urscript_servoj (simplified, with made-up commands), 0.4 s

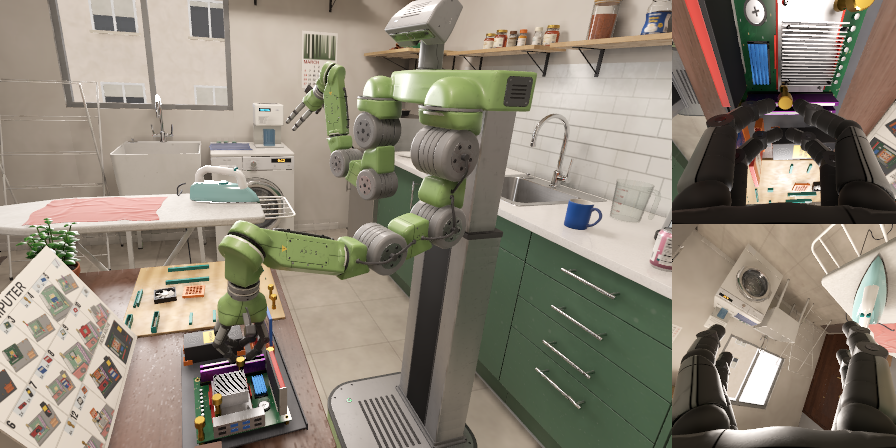R joints 72 -6 96 76 117 152 -3, 222 -631 1237, 24 -75 -62, 74 56 -39, 126, tips 18 -74 147, 18 74 147, -18 74 147, -18 -74 147. L joints 14 -2 68 42 61 -135 -137, 548 267 845, 7 -17 -98, 100 6 6, 19, tips 19 17 147, 18 -17 147, -18 -9 144, -18 10 144. Torso joints 651. Base. Camera 578 987 1381, -28 -90 -34, -96 29 4
right: servoj([1.2576, -0.1107, 1.6806, 1.3298, 2.0360, 2.6499, -0.0472])
right: rq_move(0)
right: set_thumb([0.018, -0.074, 0.147])
right: set_index([0.018, 0.074, 0.147])
right: set_middle([-0.018, 0.074, 0.147])
right: set_ring([-0.018, -0.074, 0.147])
left: servoj([0.2449, -0.0367, 1.1861, 0.7351, 1.0639, -2.3534, -2.3951])
left: rq_move(217)
left: set_thumb([0.019, 0.017, 0.147])
left: set_index([0.018, -0.017, 0.147])
left: set_middle([-0.018, -0.009, 0.144])
left: set_ring([-0.018, 0.010, 0.144])
set_torso([0.651])
set_base([0.000, 0.000, 0.0000])

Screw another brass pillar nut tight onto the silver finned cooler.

right: servoj([1.2567, -0.1103, 1.6805, 1.3292, 2.0356, 2.6497, -0.0469])
left: servoj([0.2002, -0.1422, 1.2963, 0.7235, 0.8068, -2.1229, -1.5789])
left: rq_move(211)
left: set_thumb([0.019, 0.019, 0.147])
left: set_index([0.018, -0.019, 0.146])
left: set_middle([-0.018, -0.018, 0.147])
left: set_ring([-0.018, 0.017, 0.146])
set_base([0.000, 0.000, 0.0004])
